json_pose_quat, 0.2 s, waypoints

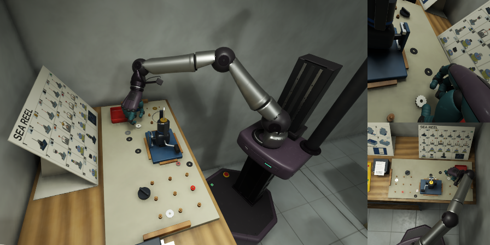R 522 -393 913, -6 11 -99, 86 51 0, 18, tips 17 24 107, 17 71 108, 7 44 74, -10 41 66, -22 39 59. Base. Camera 809 232 1484, -52 -57 -64, -79 61 9
{"arm": {"position": [0.522, -0.393, 0.913], "rotation": [0.054, -0.496, -0.866, -0.032], "gripper": 0.018, "thumb": [0.017, 0.024, 0.107], "index": [0.017, 0.071, 0.108], "middle": [0.007, 0.044, 0.074], "ring": [-0.010, 0.041, 0.066], "little": [-0.022, 0.039, 0.059]}, "base": [0.000, 0.000, 0.000]}

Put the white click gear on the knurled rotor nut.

{"arm": {"position": [0.521, -0.394, 0.887], "rotation": [0.054, -0.495, -0.867, -0.032], "gripper": 0.019, "thumb": [0.017, 0.023, 0.107], "index": [0.016, 0.071, 0.108], "little": [-0.021, 0.039, 0.059]}}
